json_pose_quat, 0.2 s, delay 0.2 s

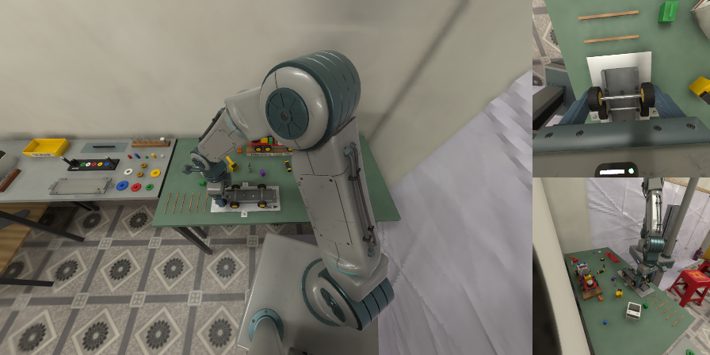R 262 429 60, 0 0 -100, 95 31 0, 87. Base. Camera -9 187 674, 52 14 -84, 28 -96 1
{"arm": {"position": [0.262, 0.429, 0.060], "rotation": [0.001, 0.588, 0.809, -0.002], "gripper": 0.087}, "base": [0.000, 0.000, 0.000]}

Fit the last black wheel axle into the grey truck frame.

{"arm": {"position": [0.262, 0.429, 0.054], "rotation": [0.001, 0.588, 0.809, -0.001], "gripper": 0.077}}
